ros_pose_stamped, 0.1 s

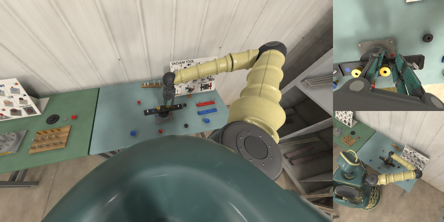R 535 -337 123, 0 1 -100, -69 -72 0, 32. Base. Head -33 57. Camera 109 -42 803, 46 -30 -84, -54 -84 0
pose: {position: {x: 0.5347, y: -0.3372, z: 0.1228}, orientation: {x: -0.928, y: 0.373, z: 0.003, w: 0.003}}
gripper: {position: 0.0315}
base: {forward: 0.0000, left: 0.0000, turn_left: 0.000}
head: {pan: -0.573, tilt: 0.988}

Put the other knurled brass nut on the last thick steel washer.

pose: {position: {x: 0.5208, y: -0.3136, z: 0.1232}, orientation: {x: -0.928, y: 0.373, z: 0.000, w: 0.001}}
base: {forward: -0.0001, left: 0.0000, turn_left: -0.002}
head: {pan: -0.572, tilt: 0.988}
